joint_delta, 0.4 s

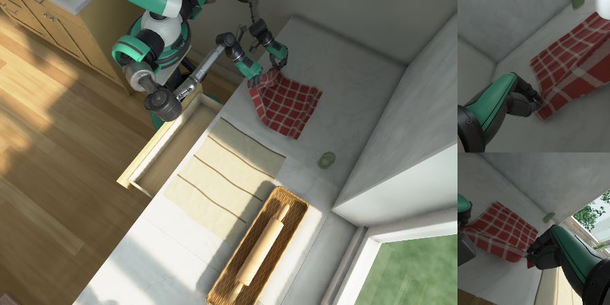R joints 111 32 -83 112 -118 92 -100, 510 -25 1081, 12 0 -99, 99 -5 12, 0, tips 15 38 125, 22 50 125, 4 48 126, -12 47 122, -28 49 109. L joints 71 54 -60 118 42 -81 60, 546 176 963, 12 0 -99, -99 -6 -12, 0, tips 15 -38 125, 21 -52 126, 4 -49 127, -12 -47 121, -28 -49 110. Torso joints 228. Base. Camera 775 -691 2082, -19 31 -93, 88 48 -2

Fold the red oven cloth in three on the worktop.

R461533481569504502538500t502520492i498489495m500494497r500501500l500500500 L486507499507529486499501t502480492i499510496m501507496l500499500 B500500500
